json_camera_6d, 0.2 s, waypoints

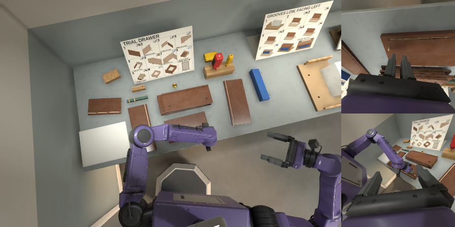R 393 132 761, -85 -24 47, 45 -80 40, 94. L 192 85 1125, 3 -14 99, -100 -2 3, 16. Base. Camera 2008, -1 -24 -97
{"right": {"position": [0.393, 0.132, 0.761], "rotation": [-0.281, -0.552, -0.785, 0.450, -0.798, 0.400], "gripper": 0.094}, "left": {"position": [0.192, 0.085, 1.125], "rotation": [-0.011, 0.990, 0.143, -0.999, -0.015, 0.030], "gripper": 0.016}, "base": [0.000, 0.000, 0.000]}

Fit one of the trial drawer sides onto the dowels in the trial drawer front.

{"right": {"position": [0.392, 0.131, 0.761], "rotation": [-0.281, -0.552, -0.785, 0.450, -0.798, 0.400], "gripper": 0.094}, "left": {"position": [0.137, 0.076, 1.121], "rotation": [0.489, 0.858, 0.157, -0.862, 0.502, -0.063], "gripper": 0.016}, "base": [0.000, 0.000, 0.000]}
